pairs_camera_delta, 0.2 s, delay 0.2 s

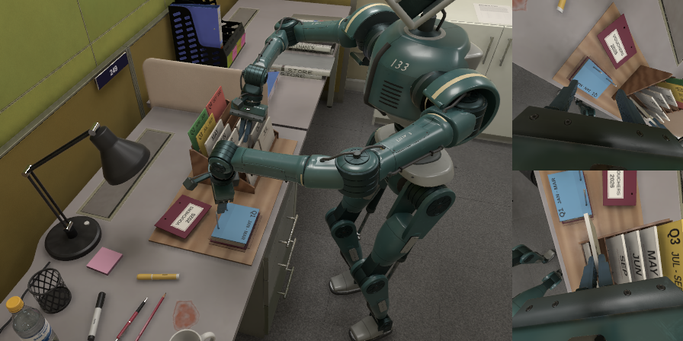R -41 -107 1378, -19 88 43, -95 -27 14, 5. L -103 72 1147, -15 50 86, -22 -86 46, 70. Base. Camera 1047, -2 -74 -67

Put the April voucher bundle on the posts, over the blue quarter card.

R: position x=+11 y=+29 z=-40 rotation rx=+5.0 ry=-11.5 rz=+12.3 grip=-5 | L: position x=+0 y=+0 z=+0 | base forward=+0 left=+0 turn_left=+0.0
